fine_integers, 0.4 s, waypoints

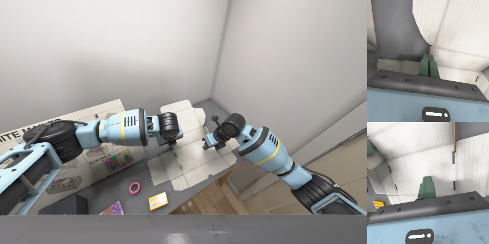R 484 -110 40, 12 34 -93, 46 -85 -25, 0. L 511 67 48, 30 7 -95, 39 -92 5, 2. Base. Head 0 47. Camera 165 0 568, 68 0 -73, 0 -100 0
48430,-11005,4039,-27421,-6413,-2845,0,51094,6674,4828,-30281,-6351,-4843,201,0,0,0,-7,8213

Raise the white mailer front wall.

40503,-14410,5097,-26012,-6655,-7039,0,51319,6856,4555,-30462,-6366,-4270,0,2,-24,2,-9,8214
